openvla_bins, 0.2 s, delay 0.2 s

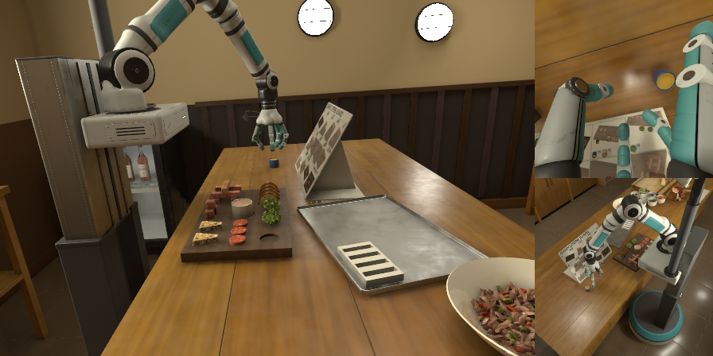R 15 -129 1353, 6 95 30, 94 -16 31, 59, tips 0 -37 146, 111 -36 131, 22 31 146, -22 31 146, -112 -37 129. Base. Camera 402, -7 -95 -30

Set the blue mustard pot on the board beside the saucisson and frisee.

134 125 154 130 133 130 95 128 128 128 128 128 128 128 128 128 128 128 128 128 127 128 128 128 128
